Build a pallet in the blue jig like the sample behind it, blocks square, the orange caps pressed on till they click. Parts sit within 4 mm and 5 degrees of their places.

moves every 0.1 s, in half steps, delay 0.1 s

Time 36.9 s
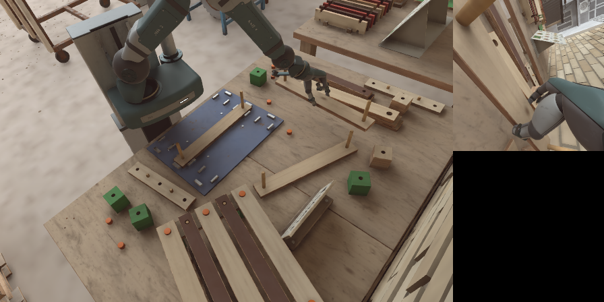C550 R563687461528588462582500558033t516513624i515579625m506545563e469572458

R489476487
hold
R500498498
hold
hold
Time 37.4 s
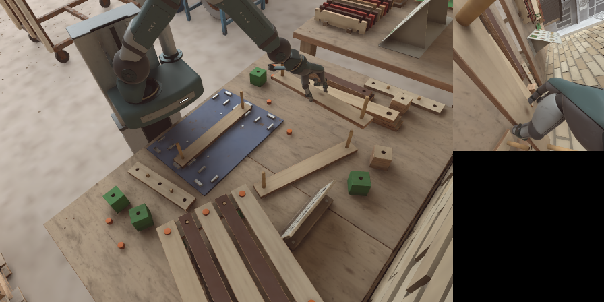C550 R560681458527588461583500556033t515513625i515579625m506545563e464568457

hold
B499500497
B496500486
B492500471
R498498498 B487501455
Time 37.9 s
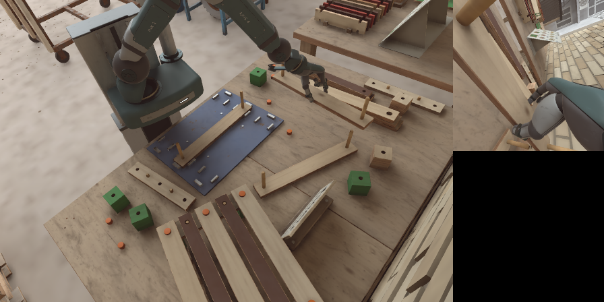C550 R560681456526588461583500555033t515513625i515579625m506545563e464568456

Rt499522496i503478496 B484501442
R498498498 B481501432
B480501428
B479501425
R498498500 B479502425
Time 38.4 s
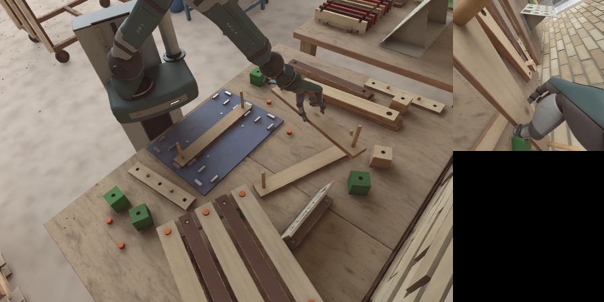C550 R550681430518588456593500537033t514513624i516579625m506545563e457568450

B480501430
B483501439
R500498502 B486501451
Rt502522496 B490501463
R500498500 B494500479
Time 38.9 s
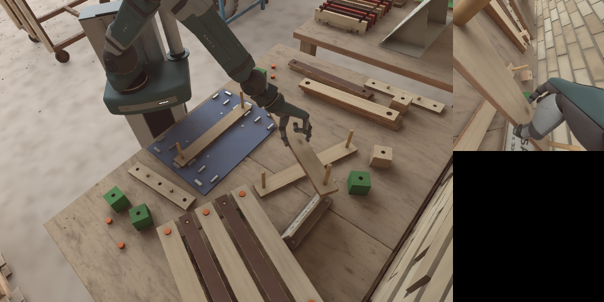C550 R533681404507588453599500514033t514513624i516579625m506545563e447568446

B497500492
R502500500 B494500493
B486500487
R499498504 B476501478
R497496503 B468501470
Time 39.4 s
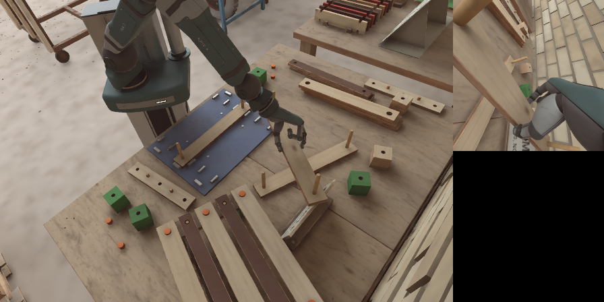C550 R528681400504588453600500508033t514513624i516579625m506545563e444568447

B460502463
B454502457
R498498500 B447503450
Rt503522497 B442503446
B436504441
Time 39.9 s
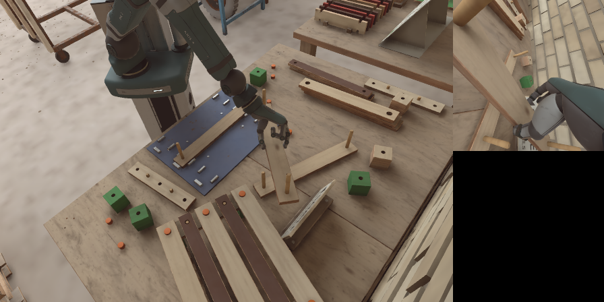C550 R514681403497588453600500494033t514513624i516579625m506545563e438568461

R500498500 B432504437
B429504433
B428505432
B426505429
R498498500 B426505430
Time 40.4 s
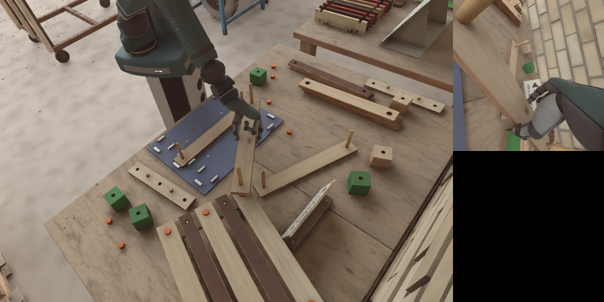C550 R492681412486588455596500471033t516513625i516579625m506545563e432568486

B426505431
B428505432
B431505436
B435504440
R500500500 B440504444
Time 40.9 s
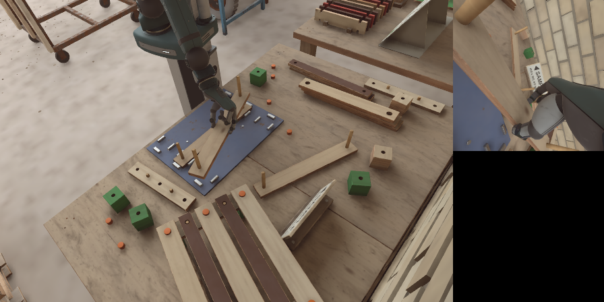C550 R472681427475588459585500448033t516513625i516579625m506545563e432567514

B445503449
B451503455
B458502462
R500498500 B466502469
B474501477
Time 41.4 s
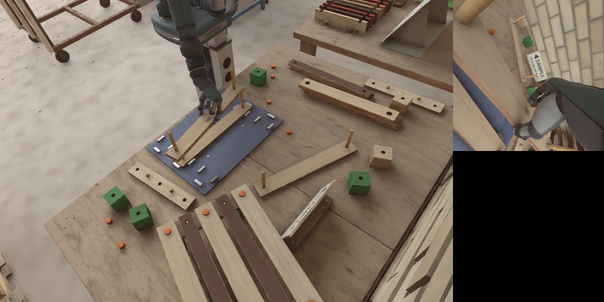C550 R461681441468588465574500433033t516513625i516579625m506545563e437568534

B482501485
R502500498 B490501493
hold
hold
Rt500522496
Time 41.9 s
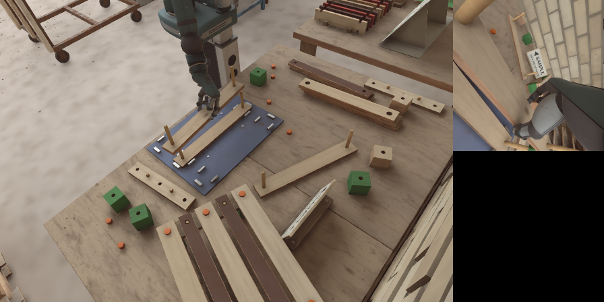C550 R460681446467588466571500430033t516513625i516579625m506545563e440568540

hold
hold
R500498502
hold
hold
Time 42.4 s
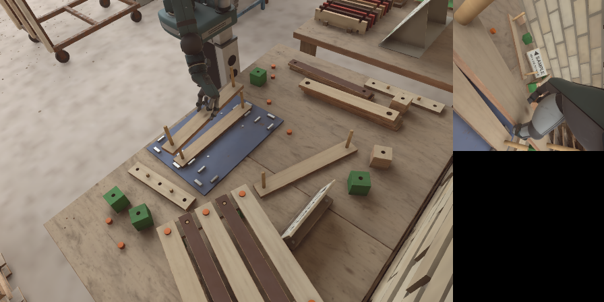C550 R459681446467588466571500429033t516513625i516579625m506545563e440568540

hold
hold
R496500507 B500500500
R491500514
R483500529500502500500
R474502541500504500500
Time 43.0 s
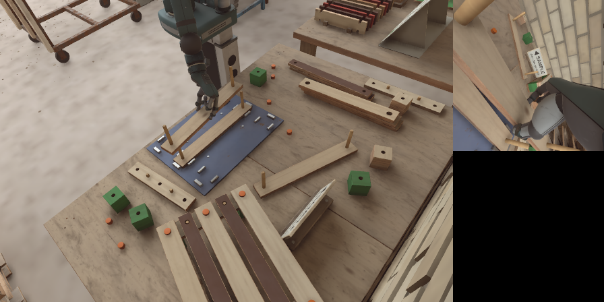C550 R458681447467588466571500429033t516513625i516579625m506545563e439567540

R464506560500506500500
R456510570500506500500
R452520577500508500500
R452532575500508500500
R458550567500508500500
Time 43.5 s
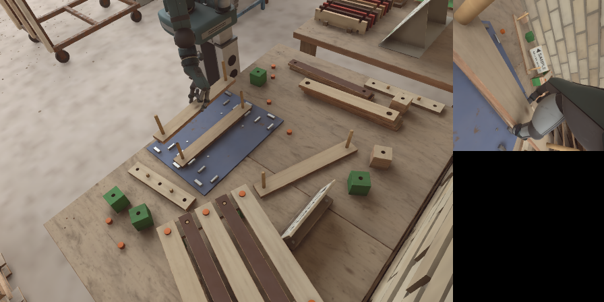C550 R448684462465588468567499426033t516513625i516579625m506545563e436562546

R466564552500506500500
R476574536
R483574523502502500500
R491566512502502500500
R497552505
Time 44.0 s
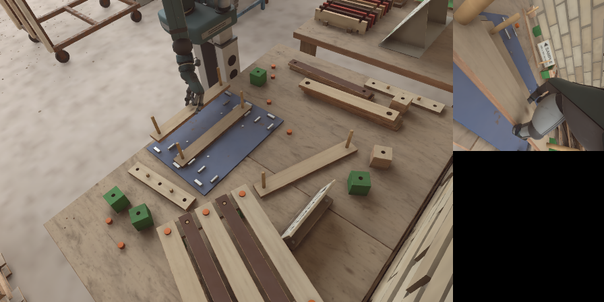C550 R441700475464588469564499423033t516513625i516579625m506545563e435568538

R500534502
R500520500
hold
hold
hold
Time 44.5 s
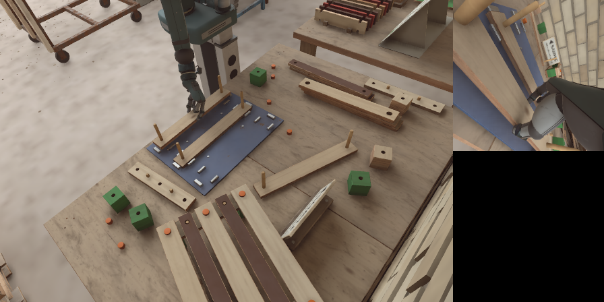C550 R440709475464588470563499423033t516513625i516579625m506545563e435575532

hold
R500506502498500500500
R502514502
R502518502
R500516500
R500512500
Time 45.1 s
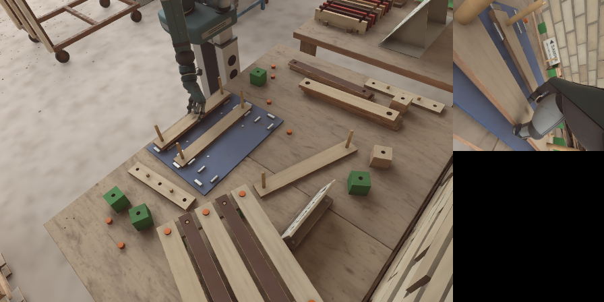C550 R440711475464588469563499423033t516513625i516579625m506545563e435577530

R500510502
R500506502
hold
hold
R500502500
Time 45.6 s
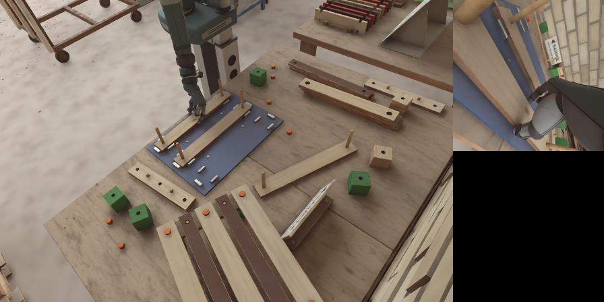C550 R440714475464588469563499423033t516513625i516579625m506545563e436579528

R500508500t501517498i501483498
Rt500506500i500494500
Rt500499500i500501500
Rt500497500i500503500
Rt501495500i501504500
Rt501494500i500506500m500499505
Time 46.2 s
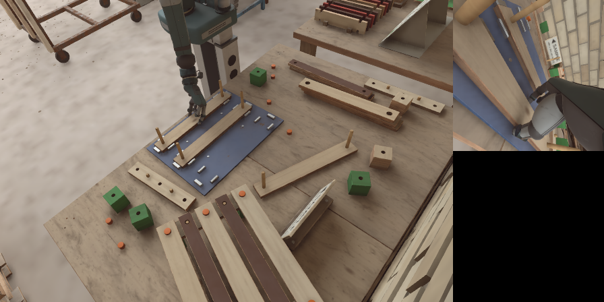C550 R440714475464588469563499423036t515512625i516581626m506545563e436580528

Rt500496500m500498507
Ri499502500m500498508
R500496500t499500500m500500506
R500480500m500501504
R502464498500502498500t500498500i500502500m500501503
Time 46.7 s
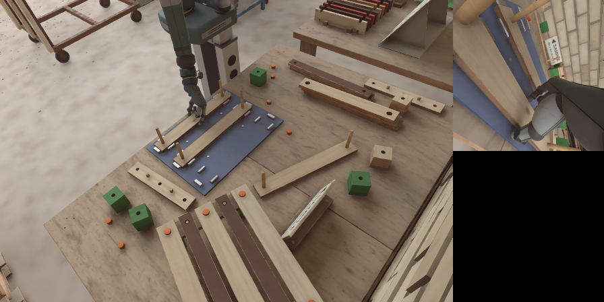C550 R440714475464588469563499423043t515506625i515586626m506542571e436580528

R517456489503508488500
R534458477505514479500
R544460469506520475500
R549464466507522471500
R549464466507522471500
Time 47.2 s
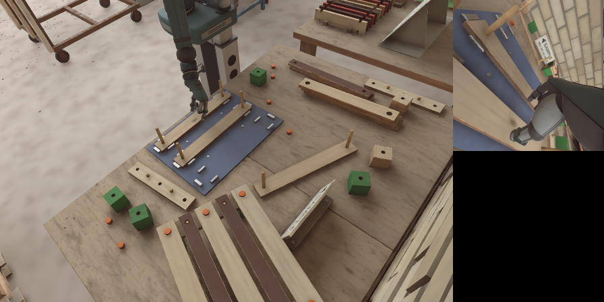C550 R446705471473593475556494417046t515505625i515588626m506543574e437573534

R551466466509522471500
R551466466509522471500
R551466466509524471500
R548468468509524471500
R548468468508524473500
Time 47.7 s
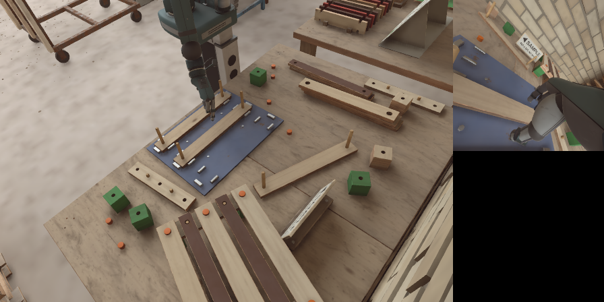C550 R460696463493599486535489407046t515505625i515588626m506543574e440570538

R548466468508524473500
R548466468508524473500
R550468468510524474500
R548468468510524474500
R546470467510524476500
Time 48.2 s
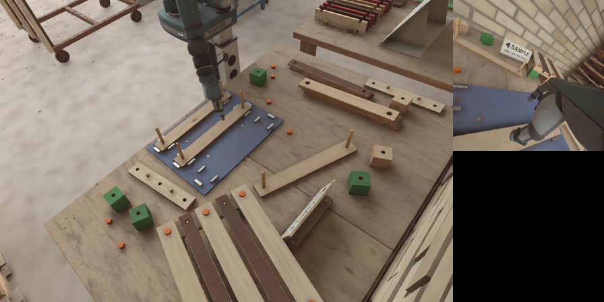C550 R473688455515599494511492401046t515505625i515588626m506543574e443569539

R543472471509522477500
R535478479506518481500
R524484485505512487500
R512492492502506492500
R504496499500502498500
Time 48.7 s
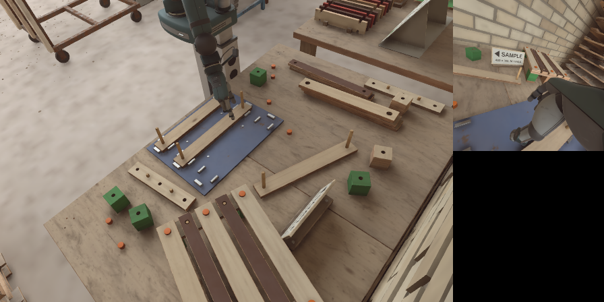C550 R484681449532595497493500400046t515505625i515588626m506543574e446570539

hold
hold
hold
B506500505
R500500500 B516500513
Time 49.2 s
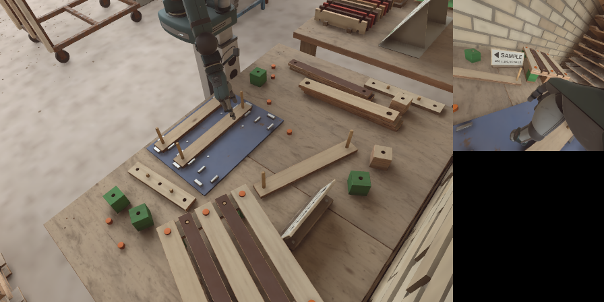C550 R485681449532595497492500400046t515505625i515588626m506543574e446570539

B528501522
B538501529
R500502498 B548501536
B556502543
R500500500 B562503550
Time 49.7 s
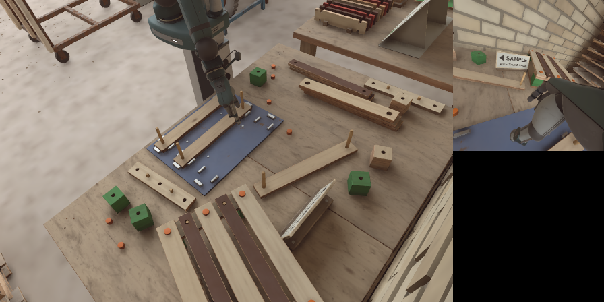C550 R488681441533595501502500400046t515505625i515588626m506543574e441570529

R500500500 B566503554
R502500500 B569503555
B570503556
B568503555
B564503552
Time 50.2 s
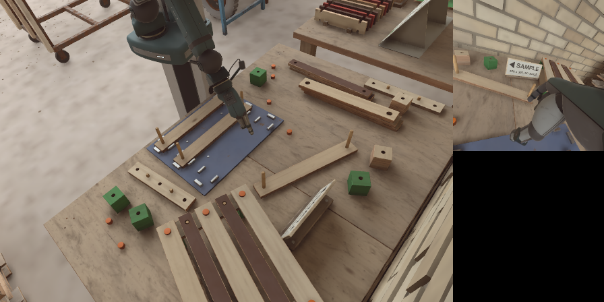C550 R497681428532594507522500402046t515505625i515588626m506543574e434570505

B559503548
B551502542
B541502533
R500498502 B532501525
B521501516
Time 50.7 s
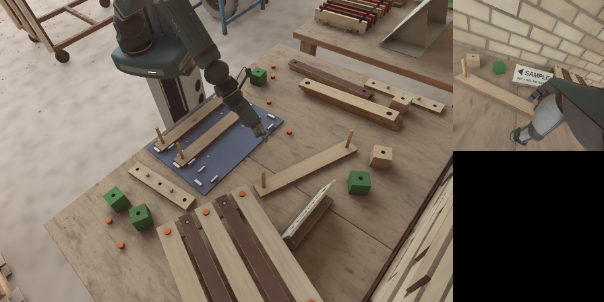C550 R506681419530594512537500407046t515505625i515588626m506543574e432570484

R498498500 B510501507
hold
hold
R500500502
hold
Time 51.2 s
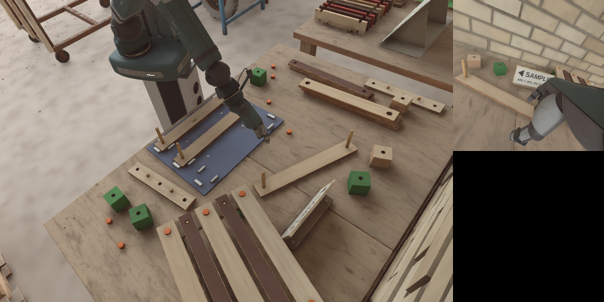C550 R507681417530595512538500408046t515505625i515588626m506543574e431570480

hold
hold
R518514494500498500500 B500500500
R540530484500496500500
R565548476500494500500
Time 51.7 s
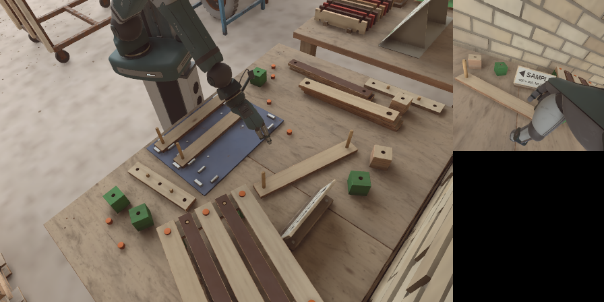C550 R509683417530595513539500408046t515505625i515588626m506543574e432571479

R581558469500494500500
R587566468500494500500
R591568467498494498500
R589566467498494498500
R585562470
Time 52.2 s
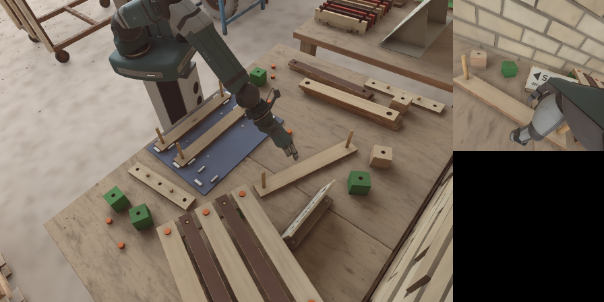C550 R531698409529595515544500410046t515505625i515588626m506543574e446592472

R567550476498496500500
R547536482
R523516489
R507506495498500498500
R500500500
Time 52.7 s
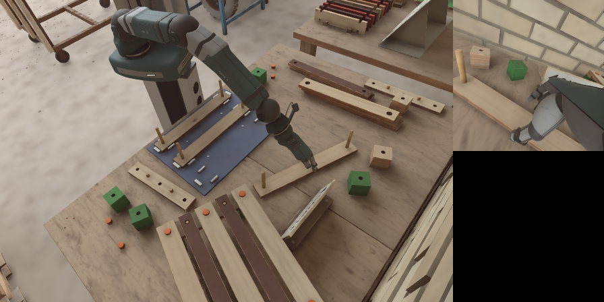C550 R544708405528595515547500411046t515505625i515588626m506543574e453615469

R500500502500500500500
R500498500
hold
R500502500
R500512498
R500524498
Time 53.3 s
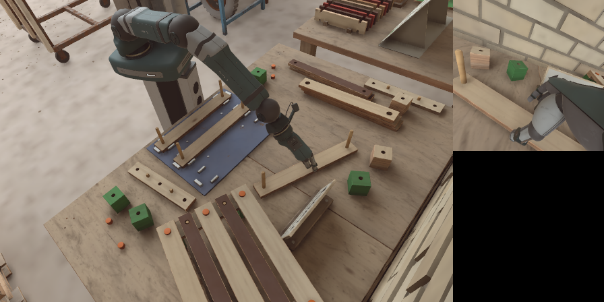C550 R544708405528595515547500411046t515505625i515588626m506543574e453615469

R500530498
R500534500
R500526500
R498520500
R500508500
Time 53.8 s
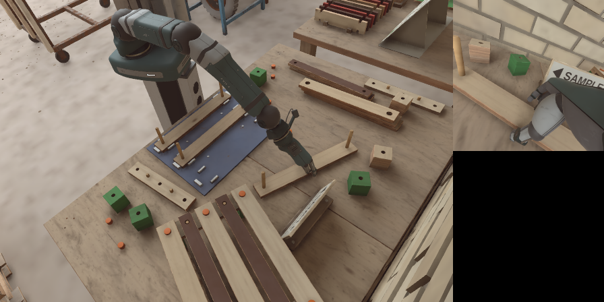C550 R544716405528595515547500411046t515505625i515588626m506543574e454621468

R500504500
hold
Rt500505500i500496500
Rt500511500i500490500
Ri500490500
